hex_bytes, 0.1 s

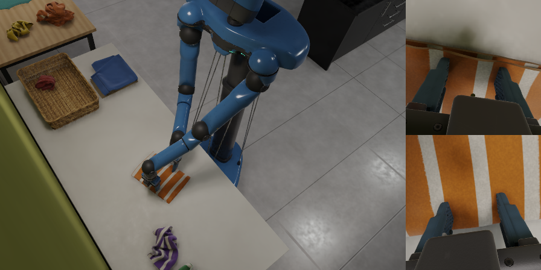R -56 1732 927, -20 94 -29, -82 0 58, 58. L -142 1735 809, 3 100 4, -81 0 58, 60. Base. Camera 2554, 7 83 55, 100 -8 0

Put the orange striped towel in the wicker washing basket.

80080080080080080072580480B7FE7F27F280176E800800800
